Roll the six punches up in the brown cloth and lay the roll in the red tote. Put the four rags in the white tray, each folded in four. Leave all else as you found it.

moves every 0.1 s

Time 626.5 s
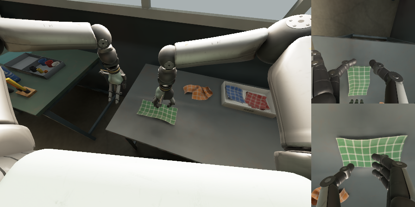C557 R513624334500600500404500528044t500469645i523529646m500530647r477530647e579525312 L450618358500600500532500595030t500525645i523399631m500477647r477398629e397521312 E505556

R498506501
R494512502
R492516503
R491518503500499500500
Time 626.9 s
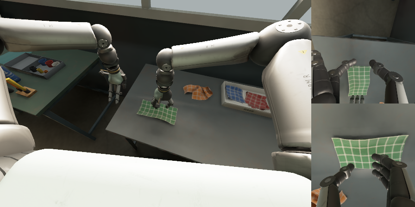C557 R511628335500600500404500528044t500469645i523529646m500530647r477530647e576528314 L450618358500600500532500595030t500525645i523399631m500477647r477398629e397521313 E505556

R491520503
R491518503501499500500
R492515503e488509503
R494511502e490506502
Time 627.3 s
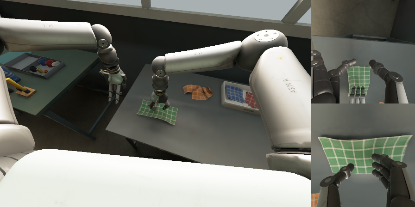C557 R507635337500600500404500527044t500469645i523529646m500530647r477530647e570533315 L450618358500600500532500595030t500525645i523399631m500477647r477398629e397521312 E505556

R498506500e495504501
hold
R501499499
hold
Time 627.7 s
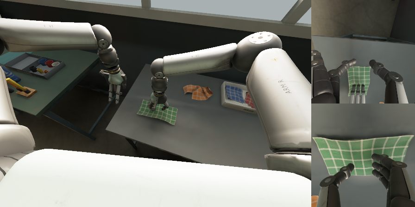C557 R506638338500600500404500527044t500469645i523529646m500530647r477530647e569535316 L450618358500600500532500595030t500525645i523399631m500477647r477398629e397521313 E505556

R501500499
R501506499
R501512499
R500514499
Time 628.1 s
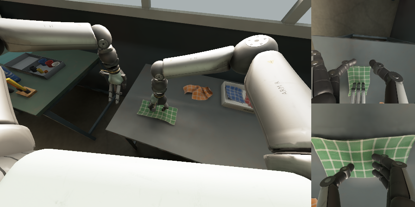C557 R506642338500600500404500527044t500469645i523529646m500530647r477530647e569536316 L450618358500600500532500595030t500525645i523399631m500477647r477398629e397521313 E505556

R500513498
R501507499
hold
R501499499
hold
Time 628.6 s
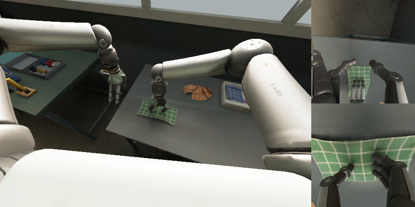C557 R506645338500600500404500527044t500469645i523529646m500530647r477530647e568539316 L450618358500600500532500595030t500525645i523399631m500477647r477398629e397521313 E505556

hold
R501502499
R501504499
R501504498
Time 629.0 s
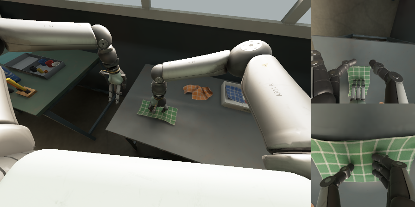C557 R506646338500600500404500527043t500468645i523529646m500530647r477530647e568540316 L450618358500600500532500595030t500525645i523399631m500477647r477398629e397521313 E505556

R501504498
hold
R501502498i500501501
hold
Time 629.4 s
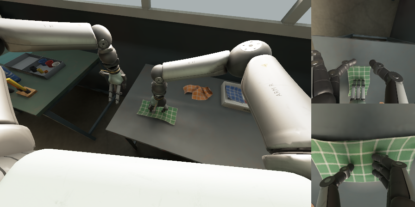C557 R506646338500600500404500527044t500468645i523529646m500530647r477529646e568540316 L450618358500600500532500595030t500525645i523399631m500477647r477398629e397521313 E505556

hold
Ri500502500
Rr500501500
hold
Ri500502501
Rt500501500i500500501m500499500r500499500
Rt500505500i500496500m500495500r500496500
Ri500495500
Rm500495500r500496500
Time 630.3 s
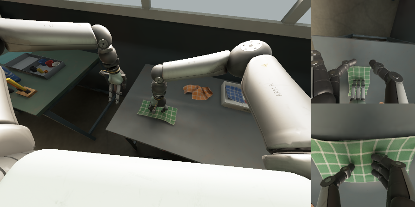C557 R506646338500600500404500527039t500471645i523527646m500527646r477527646e568540316 L450618358500600500532500595030t500525645i523399631m500477647r477398629e397521313 E505556

Rt500505500i500496500m500495500r500496500
R502502499i500496500m500495500r500496500
Rt500505500i500496500m500495500r500496500
Rt500504500i500496500m500495500r500496500
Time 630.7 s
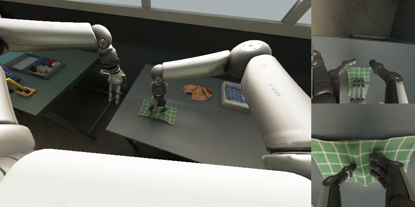C557 R506646338500600500404500527030t500474645i523523646m500523646r477523646e568540316 L450618358500600500532500595030t500525645i523399631m500477647r477398629e397521313 E505556

Rt500504500i500496500m500495500r500496500
Rt500504500i500496500m500495500r500496500
Rt500504500i500496500m500495500r500496500
Rt500504500i500496500m500495500r500496500
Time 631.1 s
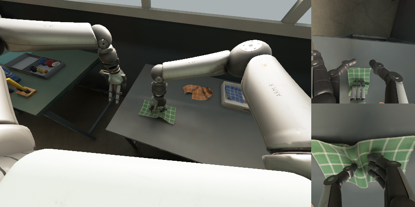C557 R506646338500600500404500527024t500478645i523518646m500519647r477519646e568540316 L450618358500600500532500595030t500525645i523399631m500477647r477398629e397521313 E505556

Rt500504500i500496500m500495500r500496500
Rt500504500i500496500m500495500r500496500
Rt500504500i500496500m500495500r500496500
Rt500504500i500496500m500495500r500496500
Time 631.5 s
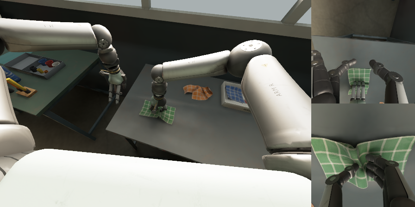C557 R506646338500600500404500527017t500481645i523514646m500515647r477514646e568540316 L450618358500600500532500595030t500525645i523399631m500477647r477398629e397521313 E505556

Rt500504500i500496500m500495499r500496500
Rt500504500i500496500m500494500r500496500
R501501498t500504500i500496500r500496500
R501502498t500504500i500496500m500495500r500496500
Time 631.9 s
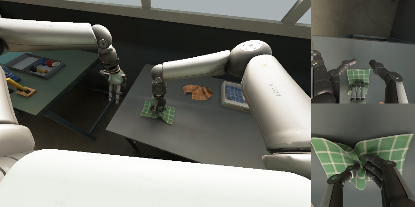C557 R506646338500600500404500527009t500484645i523510646m500511647r477510646e568540316 L450618358500600500532500595030t500525645i523399631m500477647r477398629e397521313 E505556

Rt500504500i500496500m500494499r500496500
Rt500499500i500495500m500494500r500496500
Rt500499500i500495500r500495500
Ri500495500m500499499r500495500
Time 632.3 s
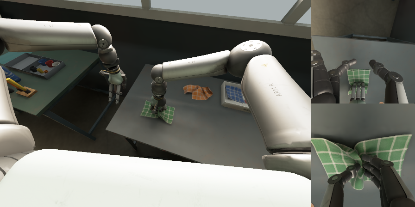C557 R506645338500600500404500527006t500484645i523506647m500508647r477506647e568540316 L450618358500600500532500595030t500525645i523399631m500477647r477398629e397521313 E505556

R502502498i500495500m500500499r500495500
Ri500499500m500498499r500499500
Rt500505499i500499499m500496499r500498499
Rt500508497i500497498m500494498r500497498
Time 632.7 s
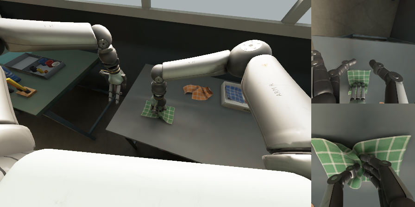C557 R506645338500600500404500527005t500484645i523503647m500507647r477504647e568540316 L450618358500600500532500595030t500525645i523399631m500477647r477398629e397521313 E505556

Rt500510496i500496498m500493498r500496498
Ri500496498r500496498
R501502499
hold
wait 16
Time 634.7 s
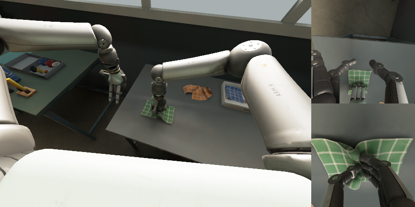C557 R506646338500600500404500527001t500487644i523500645m500506646r477501645e568540316 L450618358500600500532500595030t500525645i523399631m500477647r477398629e397521313 E505556

R501494499
R501485499
R501478499
R501475498
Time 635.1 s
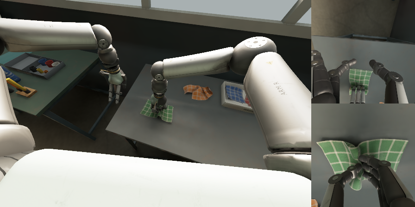C557 R506642338500600500404500527000t500488644i523499644m500506647r477500645e569537316 L450618358500600500532500595030t500525645i523399631m500477647r477398629e397521312 E505556

R502475498
R502476499
R502476499e503483497
R502476499e500478496
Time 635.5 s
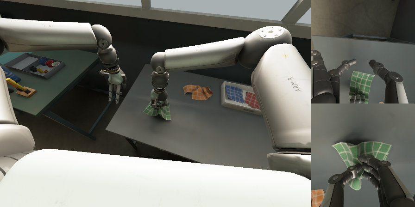C557 R506631338500600500404500527000t500488644i523499644m500506647r477500645e571530315 L450618358500600500532500595030t500525645i523399631m500477647r477398629e397521313 E505556

R503476499e500475495
R504476498e502479495
R507477498e506484495
R510478498
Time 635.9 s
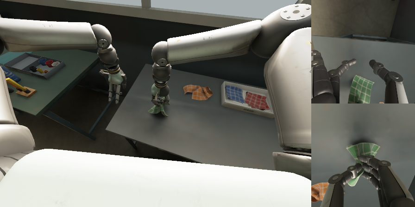C557 R508620337500600500404500527000t500488644i523499644m500506647r477500645e573521313 L450618358500600500532500595030t500525645i523399631m500477647r477398629e397521313 E505556

R514480499
R517483498
R519485498
R520486498e515485491
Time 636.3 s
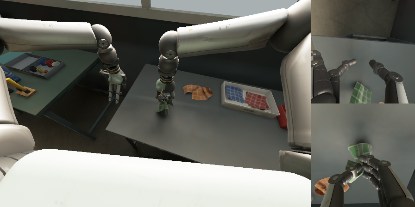C557 R515612337500600500404500527000t500488644i523499644m500506647r477500645e579516310 L450618358500600500532500595030t500525645i523399631m500477647r477398629e397521313 E505556

R518488498e511481490
R515490498e509486492
R508494498
R503498499
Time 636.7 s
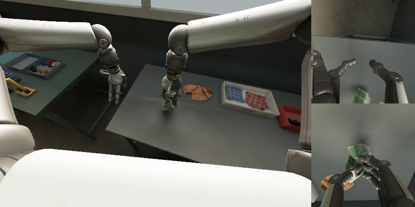C557 R521609337500600500404500527000t500488644i523499644m500506647r477500645e583510306 L450618358500600500532500595030t500525645i523399631m500477647r477398629e397521313 E505556

hold
hold
hold
R501499498
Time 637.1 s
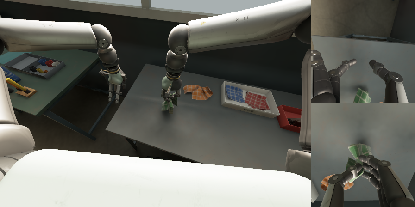C557 R521609336500600500404500527000t500488644i523499644m500506647r477500645e583510306 L450618358500600500532500595030t500525645i523399631m500477647r477398629e397521313 E505556

hold
hold
hold
hold
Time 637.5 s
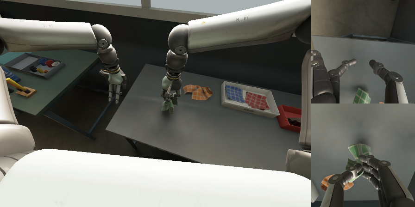C557 R521609336500600500404500527000t500488643i523499644m500506647r477500645e583510306 L450618358500600500532500595030t500525645i523399631m500477647r477398629e397521313 E505556

hold
hold
hold
hold
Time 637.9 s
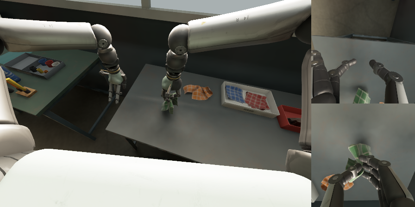C557 R521609336500600500404500527000t500488644i523499644m500506647r477500645e583510306 L450618358500600500532500595030t500525645i523399631m500477647r477398629e397521313 E505556

hold
R510499497500504500500
R521499494500508500500
R530499492500511501500
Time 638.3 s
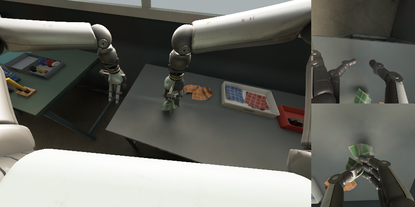C557 R525609335500600500405500533000t500488643i523499644m500506647r477500645e588510305 L450618358500600500532500595030t500525645i523399631m500477647r477398629e397521312 E505556

R535499491500513501500
R536499491500514500500
R536499491500514499500e528500485
R536499491500514499500e528500484
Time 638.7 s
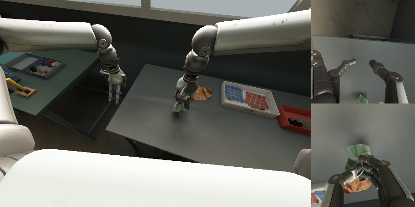C557 R540608332500600500414500551000t500488643i523499644m500506647r477500645e601511299 L450618358500600500532500595030t500525645i523399631m500477647r477398629e396521313 E505556

R535498492500514500500e528503483
R536499491499515500500e528504482
R536499491499514500500t500506498
R536498491500514500500
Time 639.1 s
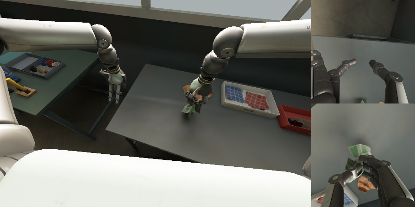C557 R555608328500600500427500568000t500488643i523499644m500506647r477500645e614513290 L450618358500600500532500595030t500525645i523399631m500477647r477398629e397521313 E505556

R535499491500514499500
R535499491500514499500t500506498e521497477
R535499491500514500500i500499500e518494476
R535499491501515500500e520500475
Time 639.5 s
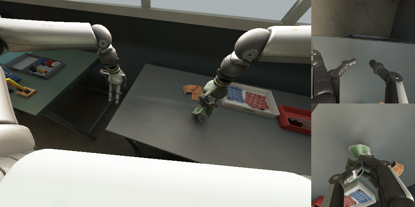C557 R568608325500600500440500580000t500488644i523499644m500506647r477500645e624513279 L450618358500600500532500595030t500525645i523399631m500477647r477398629e396521313 E505556

R535500491501515500500t500506497m500493497
R535500491500514500500t500507497r500498499 L500499499
R535500492501515499500
R534501492501516499500
